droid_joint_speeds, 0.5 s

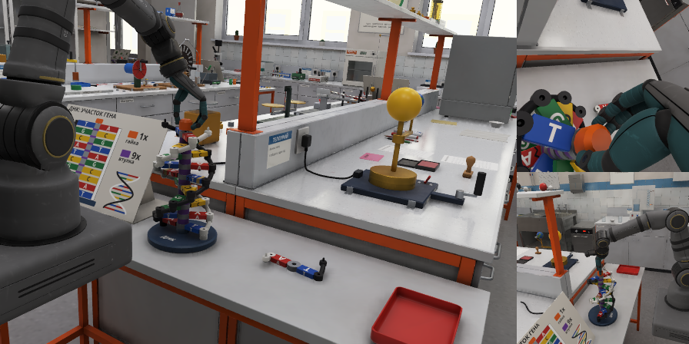R joints -13 9 0 102 -28 64 84, 471 37 302, -10 16 -98, 50 -84 -19, 26, tips 14 20 104, 18 58 105, 4 58 105. Torso joints 572. Base. Camera -341 -646 487, 83 49 -27, 52 -85 7

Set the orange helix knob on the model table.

[0.30, -0.11, -0.08, 0.13, 1.21, -0.49, -2.99, 0.86, 0.000, 0.000, 0.000, 0.000, 0.000, 0.000, 0.000, 0.000, 0.000, 0.000, 0.000, 0.000, 0.000]
